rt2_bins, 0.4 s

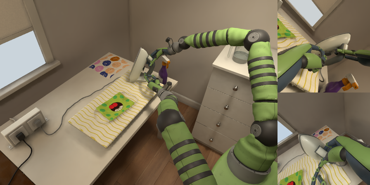R 758 -440 250, 31 71 -64, 77 -58 -26, 17, tips 15 31 148, 23 66 145, 6 60 145. L 699 -432 176, 40 -90 -18, -91 -41 0, 0, tips 35 -91 108, 30 -119 143, 6 -30 68. Camera 225 456 1012, 41 -59 -70, -82 -57 1

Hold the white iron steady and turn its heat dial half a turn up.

0 130 123 129 122 124 110 193 128 121 128 128 133 128 128 133 128 128 128 128 128 128 128 255 128 128 128 128 128 128 128 128 128
